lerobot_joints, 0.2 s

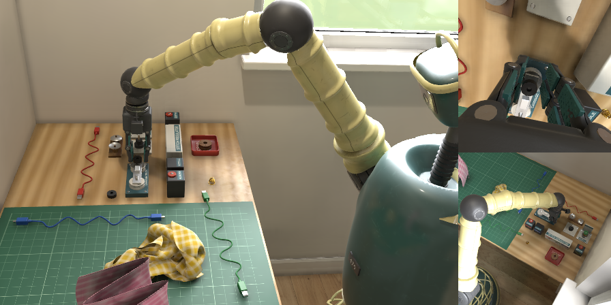R joints 146 -3 -33 100 25 -54 53, 705 -473 62, 1 0 -100, -100 8 -1, 32. Torso joints 403. Base. Camera 729 768 877, -20 -81 -54, -98 19 7
{"j1.pos": 146.0, "j2.pos": -3.4, "j3.pos": -32.8, "j4.pos": 99.9, "j5.pos": 25.4, "j6.pos": -54.4, "j7.pos": 52.5, "grip.pos": 28, "t1.pos": 403.2, "forward.pos": 0.0, "left.pos": 0.0, "turn_left.pos": 0.0}

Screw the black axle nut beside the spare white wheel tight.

{"j1.pos": 145.4, "j2.pos": -5.0, "j3.pos": -31.8, "j4.pos": 99.2, "j5.pos": 25.9, "j6.pos": -55.0, "j7.pos": 54.1, "grip.pos": 28, "t1.pos": 403.2, "forward.pos": -0.2, "left.pos": 0.0, "turn_left.pos": -0.1}
